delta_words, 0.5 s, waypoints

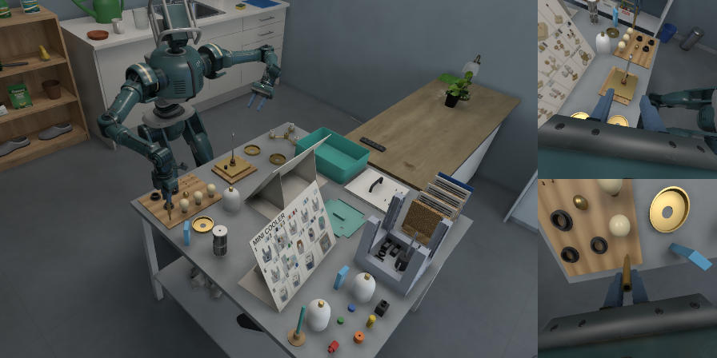R -335 1056 1128, -1 100 1, 74 2 -67, 14. L -4 905 1659, -41 64 -64, -84 0 54, 45. Base. Camera 1193, 5 63 77, 100 -8 0

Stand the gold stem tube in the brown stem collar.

R right 37 up 79 away 59 ccw 3 close 14 L right 0 B500500500
